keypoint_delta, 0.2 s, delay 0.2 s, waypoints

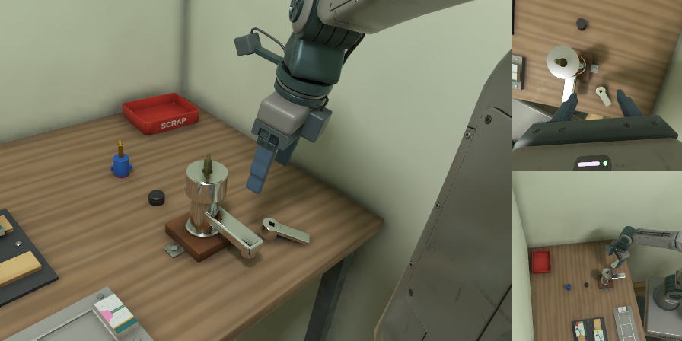R 59 331 516, -15 98 9, 48 0 88, 74. Camera 452, 6 54 84, 99 -12 0

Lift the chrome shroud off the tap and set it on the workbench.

R428445495493503526563505458
